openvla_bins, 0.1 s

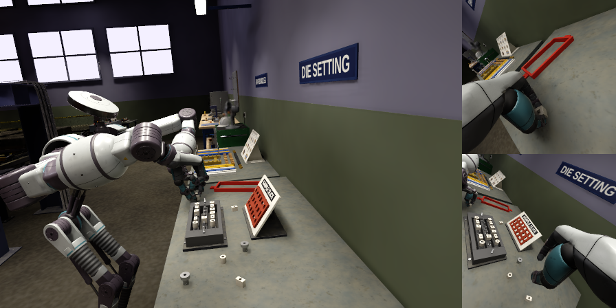R -119 121 948, 22 91 35, 68 -40 62, 16, tips 21 33 153, 23 84 155, 9 54 93. L -207 251 1741, 9 96 25, -50 26 -82, 7, tips 21 -37 153, 24 -76 155, 9 -54 85. Base. Camera 1497, -8 -97 -22

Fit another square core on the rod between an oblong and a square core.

128 128 128 128 128 128 33 128 128 128 128 128 128 128 128 128 129 121 113 129 138 130 0 128 128 128 128 128 128 128 128 126 128 128 128
